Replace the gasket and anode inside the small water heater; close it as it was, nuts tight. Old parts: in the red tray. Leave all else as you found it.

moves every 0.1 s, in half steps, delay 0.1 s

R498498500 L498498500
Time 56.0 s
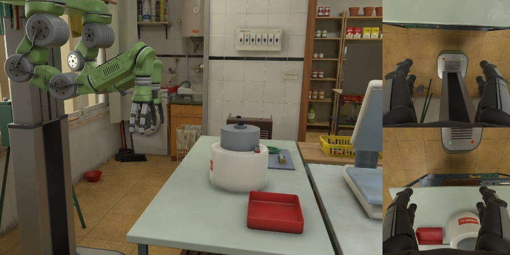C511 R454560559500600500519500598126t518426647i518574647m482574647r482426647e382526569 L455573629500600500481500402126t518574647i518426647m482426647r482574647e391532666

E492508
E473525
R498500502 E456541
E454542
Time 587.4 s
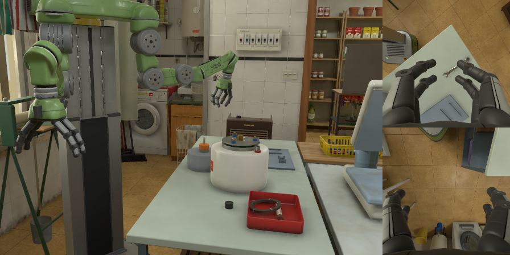C511 R405562477500600500599500487126t519415640i518585640m482585640r482415640e381524546 L531564735484597518573500568040t518528647i518472647m482473646r482528647e480521680

B523459572
B524456576
B524455579
B525455579
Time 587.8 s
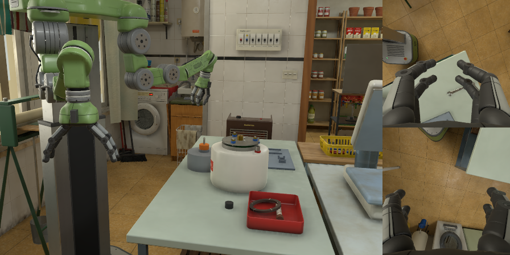C511 R433562465500600500600500510126t519415640i518585640m482585640r482415640e394523527 L499564744480597514556500583040t518528647i518472647m482473646r482528647e462521679

B525456578
B524457575
B522460570
B520463564
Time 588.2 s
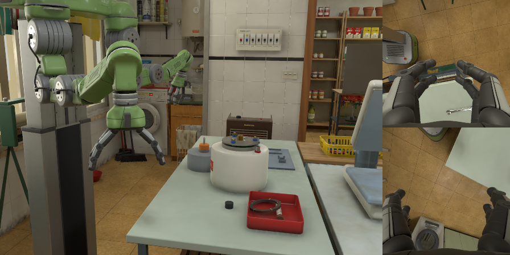C511 R464562458500600500595500532126t519415640i518585640m482585640r482415640e412523510 L466564744477597509536500593040t518528647i518472647m482473646r482528647e444521674

B517468556
B514474546
B510480535
B507486524
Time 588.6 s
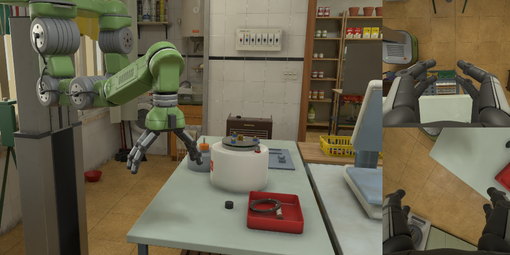C511 R484563457500600500589500545126t519415640i518585640m482585640r482415640e425523502 L445563741476597506522500597040t518528647i518472647m482473646r482528647e433521668

B503492513
hold
hold
hold
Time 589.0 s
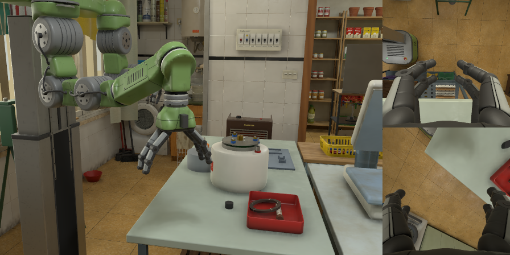C511 R487562458500600500588500547126t519415640i518585640m482585640r482415640e427523501 L442564741476597505520500598040t518528647i518472647m482473646r482528647e432521667

hold
hold
hold
hold
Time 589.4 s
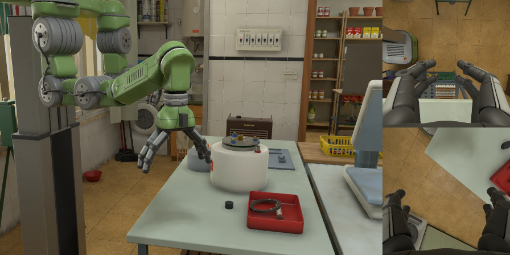C511 R487562458500600500588500547126t519415640i518585640m482585640r482415640e427523501 L442564741476597505520500598040t518528647i518472647m482473646r482528647e432521667

hold
hold
L521504492499488502500
L549508484496474502500
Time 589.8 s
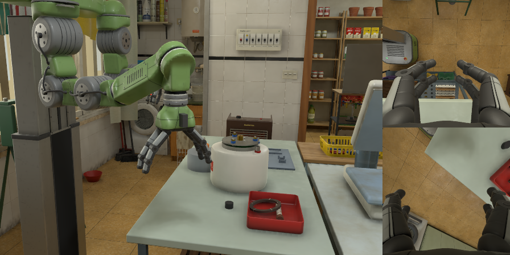C511 R487562458500600500588500547126t519415640i518585640m482585640r482415640e427523501 L443564741476597504517500599040t518528647i518472647m482473646r482528647e433520668

L574514474495462504500
L590518467493452503500e546480520
L602520456492444505500e554478520
L606520447492440505500e555484518
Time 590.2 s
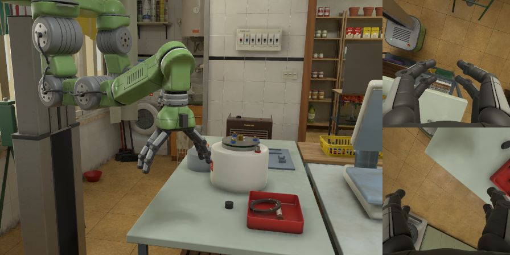C511 R487562458500600500588500547126t519415640i518585640m482585640r482415640e427523501 L459568735473596493489504599040t518528647i518472647m482473646r482528647e439518671

L603524440492438505500e553488513
L599522435491436503500e547490509
Re501498498 L594520427492436502500e540502500
Re500496500 L590522420492438502500e532512487
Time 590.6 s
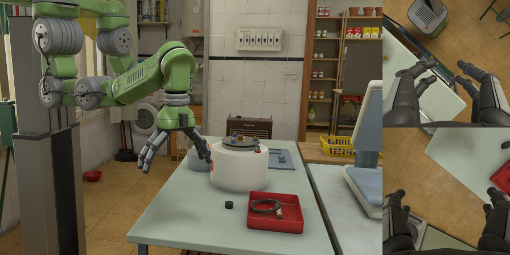C511 R487562458500600500588500547126t519415640i518585640m482585640r482415640e427524501 L482573721476594475445508583040t518528647i518472647m482473646r482528647e451515674

L579522410491438503500e521518475
Re500496500 L569522404491438503500e508530465
L560522396491436503500e496544455
L555522392491436503500
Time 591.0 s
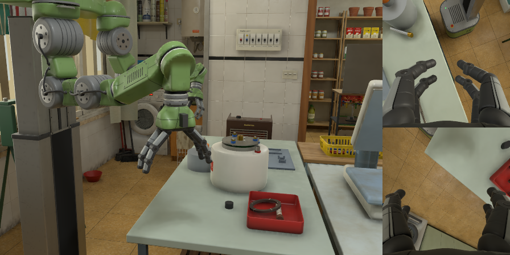C511 R487562458500600500588500547126t519415640i518585640m482585640r482415640e427523501 L501579699489591460411509544040t518528647i518472647m482473646r482528647e456521666

L546522392491438503500
L540522390491438503500
L532522390491436503500
L526524389491436503500
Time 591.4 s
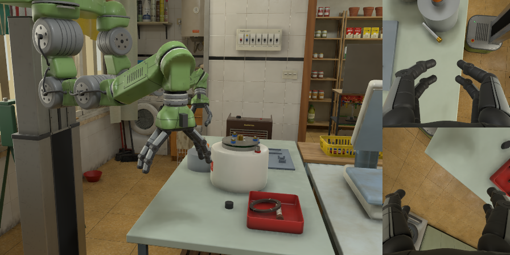C511 R487562458500600500588500547126t519415640i518585640m482585640r482415640e427523501 L511584676506588454400506499040t518528647i518472647m482473646r482528647e450538653

L517524388491438503500e448586426
L511522391491440503500
L507518400492444502500
L501518417492452502500
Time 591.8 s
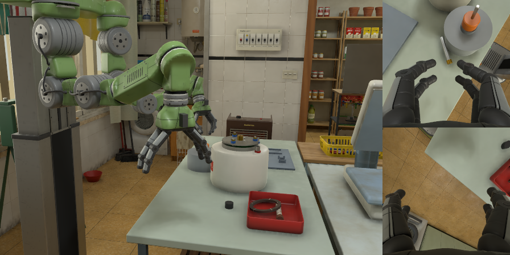C511 R487562458500600500588500547126t519415640i518585640m482585640r482415640e427523501 L515589653523587456410502457040t518528647i518472647m482473646r482528647e439554638

L498524447493468500500
L497528475496484500500
L498520492
hold
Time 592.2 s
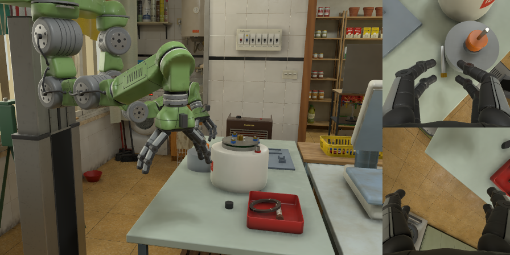C511 R487562458500600500588500547126t519415640i518585640m482585640r482415640e427523501 L515593645530585457417500444040t518528647i518472647m482473646r482528647e434559633

hold
hold
hold
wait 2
L498500503
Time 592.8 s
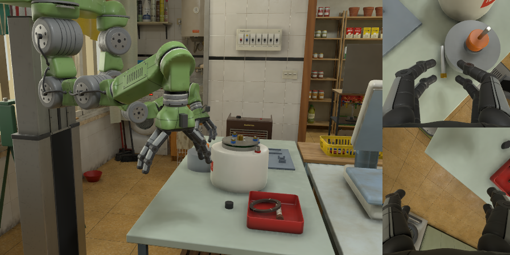C511 R487562458500600500588500547126t519415640i518585640m482585640r482415640e427523501 L515594645530585457417500444040t518528647i518472647m482473646r482528647e433559633

hold
hold
hold
L497500505515502510500t500498500i500501500r500499500
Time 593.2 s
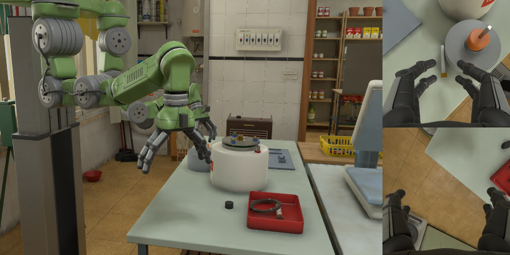C511 R487562458500600500588500547126t519415640i518585640m482585640r482415640e427523501 L515594646530585457417500444040t518528647i518472647m482473646r482528647e433559633

L497502512532506521500t500496499i500506499m500505499r500494498
L496504517542508527500t500498500i500502500m500502500r500497500
L495508518547508530500t500499500i500502500m500502500r500497500
L495514518545506529500t500495499i500506499m500506499r500494499
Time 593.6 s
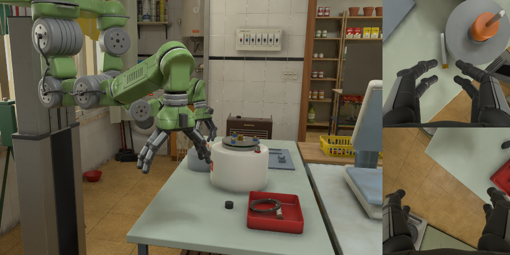C511 R487562458500600500588500547126t519415640i518585640m482585640r482415640e427523501 L514596650511598482415500448035t518526646i518475646m482475646r482524646e439556632

L495520516540506523500t500499500i500501500m500501500r500499500
L496528509525504513500t500496499i500506499m500505499r500494499
L498536503t500501501i500498501m500498501r500503501
L497540501
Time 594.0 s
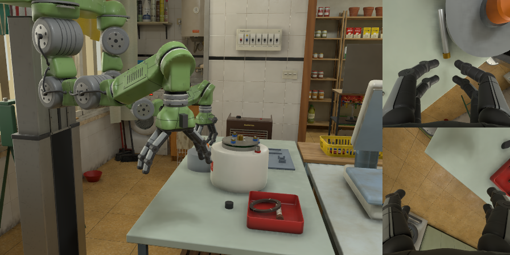C511 R487562458500600500588500547126t519415640i518585640m482585640r482415640e427523501 L513601652500600500413500450028t518522646i518479646m482478646r482520646e442555630

L497536501
L499520502
hold
hold
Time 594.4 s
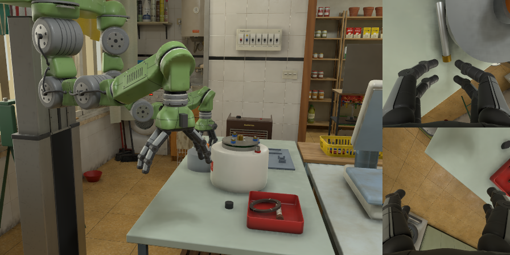C511 R487562458500600500588500547126t519415640i518585640m482585640r482415640e427523501 L513607653500600500413500450031t518524647i518477647m482476646r482524647e441557629

hold
L497514501
L497528501
L497530501
L497526501
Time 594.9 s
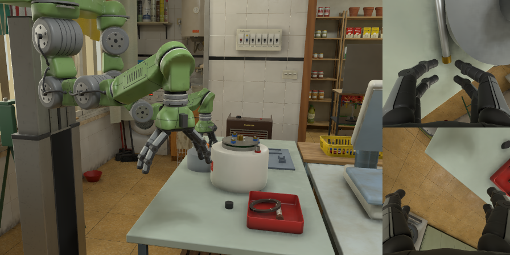C511 R487562458500600500588500547126t519415640i518585640m482585640r482415640e427523501 L513610653500600500413500450031t518524647i518476647m482476646r482524647e440558629

L498522499
L498518499
hold
L497502501
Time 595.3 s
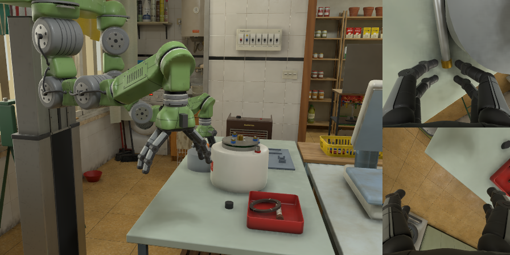C511 R487562458500600500588500547126t519415640i518585640m482585640r482415640e427523501 L513615652500600500413500450031t518524647i518476647m482476646r482524647e440559629

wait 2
Lt500497500i500503500m500503500r500497500
Lt500495500i500505500m500505500r500495500
Lt500495500i500505500r500495500
Lt500495500i500506500m500505500r500495500
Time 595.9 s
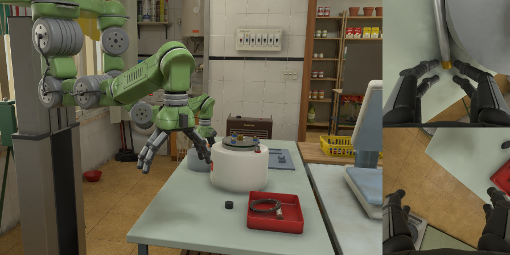C511 R487562458500600500588500547126t519415640i518585640m482585640r482415640e427523501 L513616653500600500413500450023t518519647i518480647m482480646r482520647e440559629

Lt500495500i500505500m500505500r500495500
Lt500498500i500502500m500502500r500498500
Lt500497498i500506497m500504498r500495498
Lt500493497i500511496m500508497r500492497
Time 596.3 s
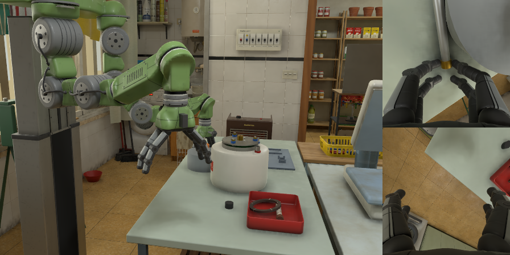C511 R487562458500600500588500547126t519415640i518585640m482585640r482415640e427523501 L513615653500600500413500450019t518517647i518482647m482484646r482516646e440559629

L499500502t500491496i500514494m500511495r500489495
L500496507500498500500m500508497
L503494514500496500500t500490497i500514495m500506498r500494498
L509494520500492500500
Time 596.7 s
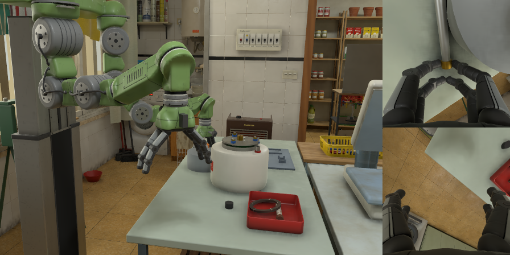C511 R487562458500600500588500547126t519415640i518585640m482585640r482415640e427523501 L514615654500600500414500450017t518517646i518484646m482493642r482507642e440559629

L511496524500486500500
L513496528500484500500
L513500528500484500500
L512500522501488498500
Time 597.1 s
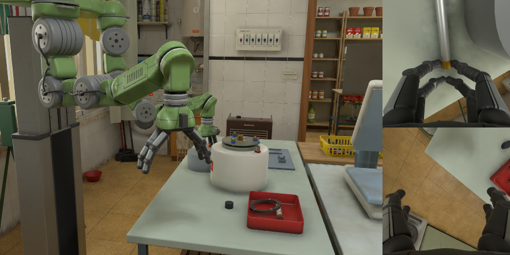C511 R487562458500600500588500547126t519415640i518585640m482585640r482415640e427523501 L517615659499600500420500440017t518516647i518484646m482493643r482507643e445558632

L509502515501492498500
L505502508
hold
hold
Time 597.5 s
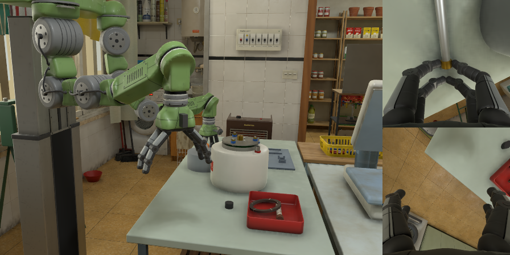C511 R487562458500600500588500547126t519415640i518585640m482585640r482415640e427523501 L518616662500600500422500437017t518516647i518484646m482493643r482507643e446557633

hold
Lt500495498i500507498m500501499r500499499
Lt500501500i500501500m500501500r500499500
Li500499500m500499500r500501500
Lt500502500i500498500m500498500r500502500
Lt500502500i500498500m500497500r500503500
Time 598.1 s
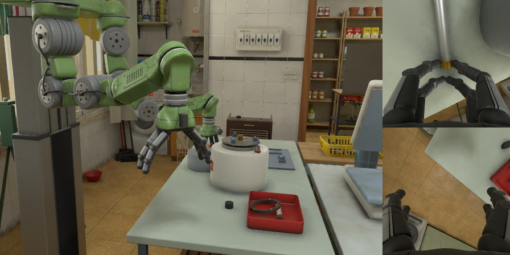C511 R487562458500600500588500547126t519415640i518585640m482585640r482415640e427523501 L518616661500600500422500437020t518518647i518482647m482492643r482507643e446557633

Lt500503500i500497500m500497500r500503500
Lt500508500i500492500m500488502r500513502
Lt500508500i500491500m500484503r500516503
Li500493500m500485503r500515503
Lr500510502
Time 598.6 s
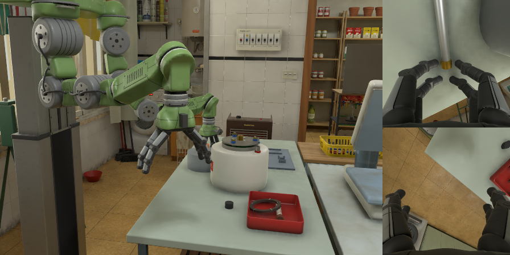C511 R487562458500600500588500547126t519415640i518585640m482585640r482415640e427523501 L518616661500600500422500437037t518526647i518474647m482480645r482520645e446557633

Lm500495501
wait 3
Lm500499500
hold
L498486499498500499500
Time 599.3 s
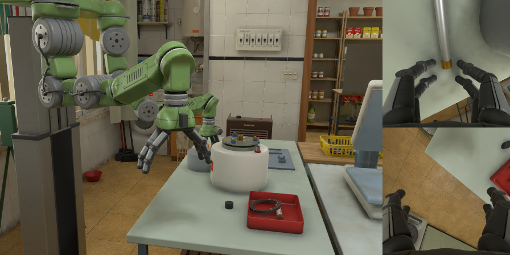C511 R487562458500600500588500547126t519415640i518585640m482585640r482415640e427523501 L518616661500600500422500437040t518528647i518472647m482473646r482527646e446557633

L498464499
L501440498492498495500
L507422493481494485500
L510428488471490474500
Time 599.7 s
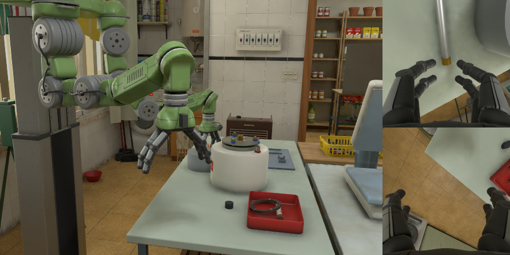C511 R487562458500600500588500547126t519415640i518585640m482585640r482415640e427523501 L519607661504600496423500437040t518528647i518472647m482472646r482527646e446556634

L514452483461488465500
L514476483459488464500
L512492484466490468500
L509498489478492479500
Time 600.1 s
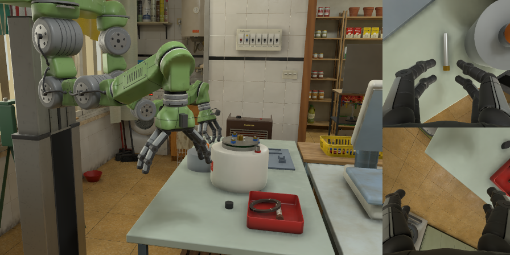C511 R487562458500600500588500547126t519415640i518585640m482585640r482415640e427523501 L523598657528592472428500430040t518528647i518472647m482472646r482527646e440559636

L503500495489496491500
hold
hold
hold
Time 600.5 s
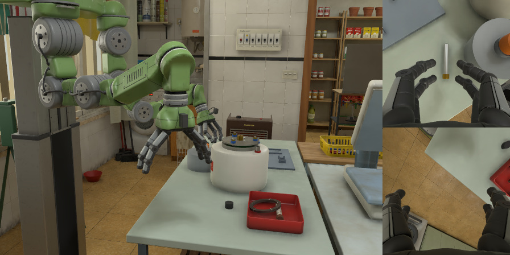C511 R487562458500600500588500547126t519415640i518585640m482585640r482415640e427523501 L524598655534588466430500429040t518528647i518472647m482472646r482527646e439559636

L498518499507498507500
L502538497514498511500
L502546497512500510500
L498546499
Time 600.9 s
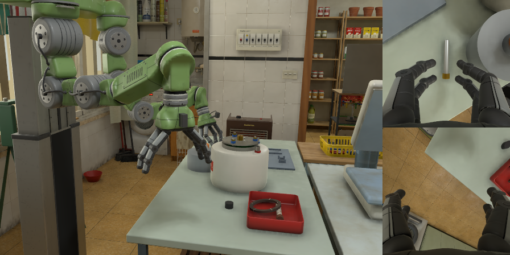C511 R487562458500600500588500547126t519415640i518585640m482585640r482415640e427523501 L524604655529592472431500428040t518528647i518472647m482472646r482527646e440560635

L497540501
L497534501
L497530501
L497524501
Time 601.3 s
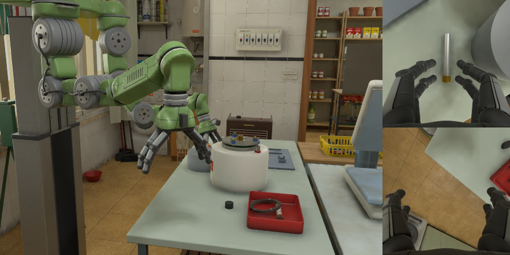C511 R487562458500600500588500547126t519415640i518585640m482585640r482415640e427523501 L524613655528592472430500428040t518528647i518472647m482472646r482527646e439561635

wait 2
L498500499
hold
Lm500505501
Lm500509498
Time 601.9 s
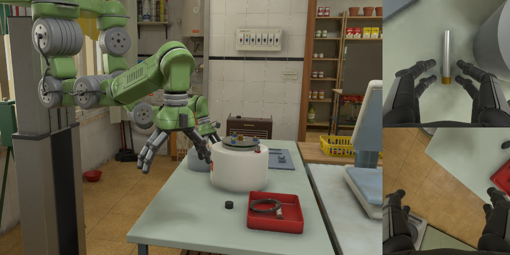C511 R487562458500600500588500547126t519415640i518585640m482585640r482415640e427523501 L524614655529592473431500428040t518528647i518472647m482472647r482527646e439561635

Lr500496501
Lm500505499r500491498
Lm500504501r500501500
Lm500509497r500495500
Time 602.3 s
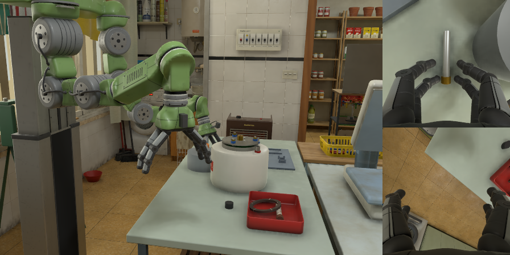C511 R487562458500600500588500547126t519415640i518585640m482585640r482415640e427523501 L524614655528592473431500428040t518528647i518472647m482480646r482522646e439561635

Lm500509497r500493499
Lm500509497r500491497
Lm500508497
hold
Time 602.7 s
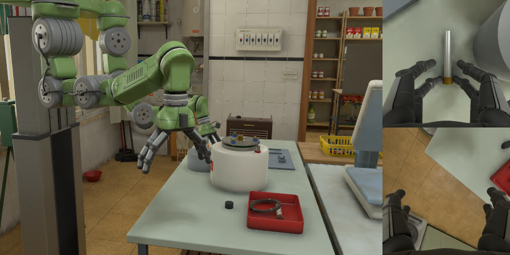C511 R487562458500600500588500547126t519415640i518585640m482585640r482415640e427523501 L524614655529592473431500428040t518528647i518472647m482486644r482520645e439561635

Lm500509496
Lm500508497r500494498
Lm500507497
Lr500493498
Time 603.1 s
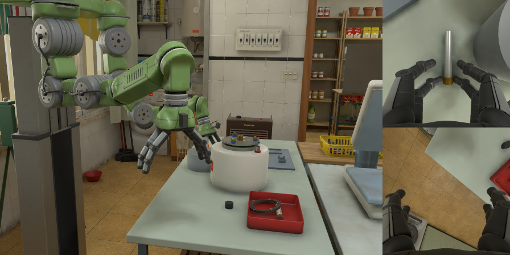C511 R487562458500600500588500547126t519415640i518585640m482585640r482415640e427523501 L524614655529592473431500428040t518528647i518472647m482487643r482521645e439561635

hold
L498490499503500502500
L502478497506500506500
L507466493510500511500
L509458489513500513500
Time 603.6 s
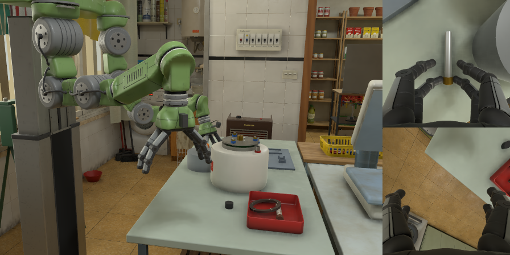C511 R487562458500600500588500547126t519415640i518585640m482585640r482415640e427523501 L524612655527593475431500428040t518528647i518472647m482488643r482521645e440561634

L513456487515500514500
L515456484516500515500
L517458480515500517500
L520462480515500517500
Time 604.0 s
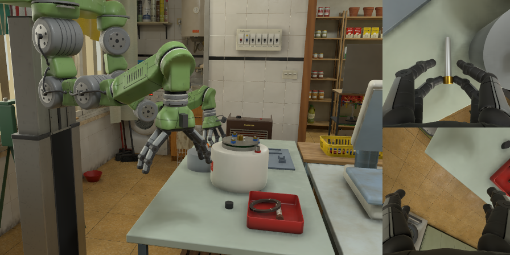C511 R487562458500600500588500547126t519415640i518585640m482585640r482415640e427523501 L527603652515598486431501428040t518528647i518472647m482488643r482521645e448556633

L520462480514500516500
L519460481514502516500
L515458484513500513500
L510456488511500509500
